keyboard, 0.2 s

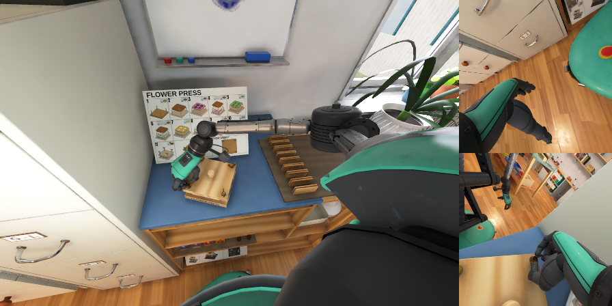R -131 503 323, -5 100 -1, -74 -4 -67, 4, tips 17 33 107, 18 61 108, 6 43 75, -10 40 66, -22 39 60. L -328 910 -266, 2 92 -39, 52 -34 -78, 96, tips 15 12 123, 21 -106 124, 4 -106 125, -13 -107 122, -28 -104 102. Base. Head -33 43. Camera 1366, 2 72 70, 100 -3 0

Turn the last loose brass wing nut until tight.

R> d1 w1 k1 e18 x2 thumb 0 1 0
